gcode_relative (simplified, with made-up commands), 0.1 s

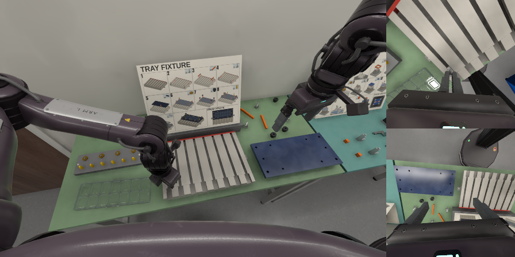R 423 -303 296, 0 0 -100, -34 94 0, 110. L 315 97 78, -1 0 -100, -57 -82 0, 6. Base. Head 0 54. Camera 127 -2 671, 59 0 -81, 0 -100 0

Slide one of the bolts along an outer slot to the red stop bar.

T2 G91 G1 X16.4 Y2.9 Z-0.1 A0.0 B0.0 C0.0 S0.0
